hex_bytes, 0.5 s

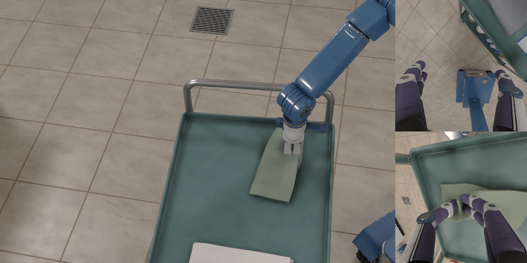R 155 1388 1099, 3 97 23, -19 23 -96, 3, tips 0 -13 147, 12 5 147, -12 8 147. L 348 1435 607, 0 100 0, -53 0 85, 126, tips 0 75 145, 12 -74 147, -12 -74 147. Camera 2261, -6 77 64, 100 7 0

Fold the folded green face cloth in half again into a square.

8537DB8DEB0381980FFFF8007A581E80086A81580085A80D800800800800800800000800800800800800800800800800
